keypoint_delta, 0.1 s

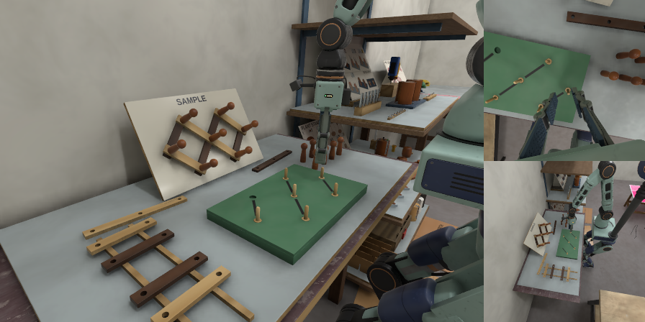R 207 241 690, -1 100 0, 24 0 97, 36. Base. Camera 1073, 0 36 93, 100 0 0

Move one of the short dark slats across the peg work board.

R481486479492500504506500499 B500500500
